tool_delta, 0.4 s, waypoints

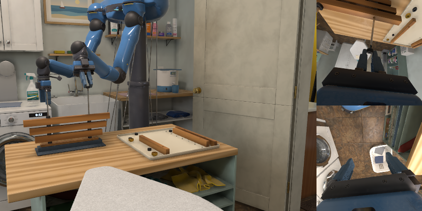R -663 243 1672, 0 100 0, 62 0 -79, 94. L -324 113 1321, 32 74 -59, 88 0 48, 17. Base. Camera 1245, 0 16 99, 100 0 0

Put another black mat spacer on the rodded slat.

R500501500500500498500 L533500537500500500484 B500500500
